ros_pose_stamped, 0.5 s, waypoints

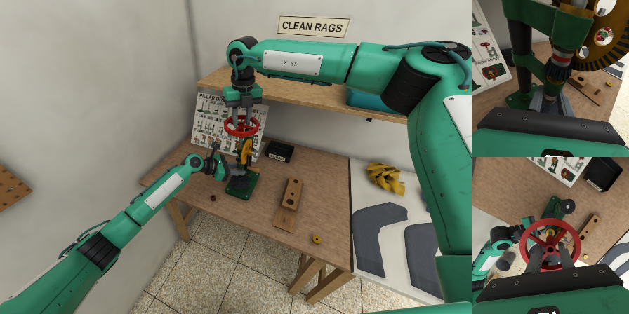R 667 -71 364, 0 1 -100, 19 -98 -1, 32. L 668 -73 134, 18 -89 -41, -98 -20 0, 27. Head -5 42. Camera 139 -7 691, 74 -6 -67, -9 -100 0
right_pose: {position: {x: 0.6667, y: -0.0711, z: 0.3635}, orientation: {x: -0.995, y: -0.098, z: -0.001, w: 0.003}}
right_gripper: {position: 0.0322}
left_pose: {position: {x: 0.6680, y: -0.0726, z: 0.1342}, orientation: {x: 0.652, y: -0.530, z: 0.419, w: 0.344}}
left_gripper: {position: 0.0275}
head: {pan: -0.085, tilt: 0.734}

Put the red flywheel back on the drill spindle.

right_pose: {position: {x: 0.6661, y: -0.0708, z: 0.3188}, orientation: {x: -0.995, y: -0.098, z: 0.000, w: 0.002}}
right_gripper: {position: 0.0225}
left_pose: {position: {x: 0.6681, y: -0.0726, z: 0.1326}, orientation: {x: 0.653, y: -0.530, z: 0.417, w: 0.344}}
left_gripper: {position: 0.0000}
